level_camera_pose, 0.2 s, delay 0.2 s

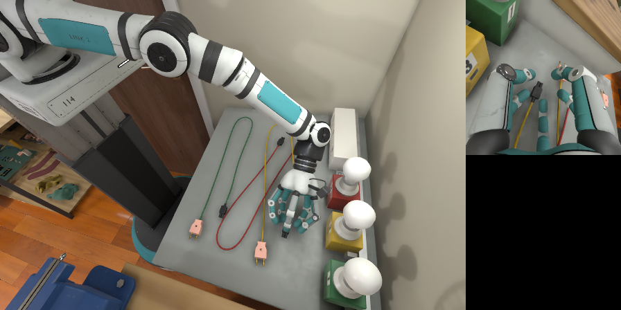R 71 583 207, -34 60 -73, -79 25 56, 53, tips 0 -35 146, 33 -11 147, 20 28 147, -20 28 147, -33 -10 147. Camera 633, -12 78 62, 99 15 0
R518646302466560427421525556053t500500500i500500500m500500500r500500500l500500500

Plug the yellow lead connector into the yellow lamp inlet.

R516650301468560427420525555043t500507500i492502500m496494500r504494500l508502500
